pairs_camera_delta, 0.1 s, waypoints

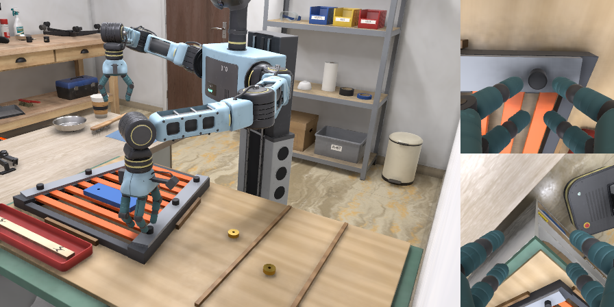R -406 -204 1484, -4 93 38, 96 -6 26, 60, tips 19 -38 131, 19 38 131, -19 37 131, -19 -38 131. L -203 155 951, -4 93 38, -30 35 -89, 26, tips 19 21 131, 19 -21 131, -19 -15 129, -19 14 129. Base. Camera 587, 4 -92 -38

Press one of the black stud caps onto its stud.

R: position x=+0 y=+0 z=+0 thumb thumb_x=+0 thumb_y=+0 thumb_z=+0 index index_x=+0 index_y=+0 index_z=+1 middle middle_x=+0 middle_y=+0 middle_z=+0 ring ring_x=+0 ring_y=+0 ring_z=+0 | L: position x=+0 y=-10 z=-4 rotation rx=-0.3 ry=+0.4 rz=+0.2 grip=+2 thumb thumb_x=+0 thumb_y=+0 thumb_z=+1 index index_x=+0 index_y=-2 index_z=+0 middle middle_x=+0 middle_y=-6 middle_z=+2 ring ring_x=+0 ring_y=+6 ring_z=+1 | base forward=+0 left=+0 turn_left=+0.1
